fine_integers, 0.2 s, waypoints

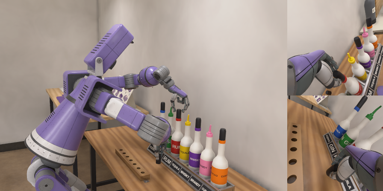R 387 -171 83, 0 -1 -100, 72 69 0, 18, tips 15 29 124, 23 62 126, 6 62 126, -10 43 56. L 530 -135 316, 0 0 -100, -86 52 0, 30, tips 15 -22 124, 24 -68 125, 6 -67 126, -10 -40 60. Base. Camera -275 -1292 703, 44 87 -22, 89 -45 2
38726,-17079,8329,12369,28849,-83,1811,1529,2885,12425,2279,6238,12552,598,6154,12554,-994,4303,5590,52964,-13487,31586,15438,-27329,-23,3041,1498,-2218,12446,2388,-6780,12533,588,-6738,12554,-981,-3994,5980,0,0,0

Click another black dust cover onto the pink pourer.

39197,-19103,11808,12929,28610,-81,286,1829,5586,11428,2077,4726,12040,536,4963,11985,-993,4312,5593,52919,-13483,32539,15437,-27328,-20,5280,1498,-1197,12447,2388,-8002,12534,588,-8037,12555,-981,-3992,6500,7,1,1
